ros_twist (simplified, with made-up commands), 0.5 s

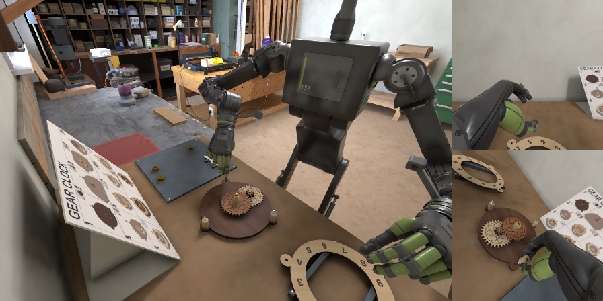R 458 -121 923, 1 3 -100, 89 46 2, 10, tips 15 33 124, 24 59 126, 7 58 125, -10 42 56, -22 42 51. L 564 308 1022, 60 -55 -58, -78 -24 -58, 45, tips 15 -17 124, 24 -77 125, 7 -77 125, -10 -40 66, -21 -39 60. Base. Camera 886 252 1362, -63 -55 -54, -67 75 2

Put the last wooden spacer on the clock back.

right_twist: {linear: {x: 0.000, y: 0.001, z: -0.004}, angular: {x: 0.01, y: -0.10, z: -0.02}}
right_gripper: {position: 0.000}
right_thumb: {thumb_x: 0.000, thumb_y: 0.000, thumb_z: 0.000}
right_index: {index_x: 0.000, index_y: 0.000, index_z: 0.000}
right_middle: {middle_x: 0.000, middle_y: 0.000, middle_z: 0.000}
right_ring: {ring_x: 0.000, ring_y: 0.000, ring_z: 0.000}
right_little: {little_x: 0.000, little_y: 0.000, little_z: 0.000}
left_twist: {linear: {x: 0.000, y: 0.000, z: 0.000}, angular: {x: 0.00, y: 0.00, z: 0.00}}
left_gripper: {position: 0.044}
left_thumb: {thumb_x: 0.000, thumb_y: 0.000, thumb_z: 0.000}
left_index: {index_x: 0.000, index_y: 0.000, index_z: 0.000}
left_middle: {middle_x: 0.000, middle_y: 0.000, middle_z: 0.000}
left_ring: {ring_x: 0.000, ring_y: 0.000, ring_z: 0.000}
left_little: {little_x: 0.000, little_y: 0.000, little_z: 0.000}
cmd_vel: {linear: {x: 0.000, y: 0.000}, angular: {z: 0.000}}
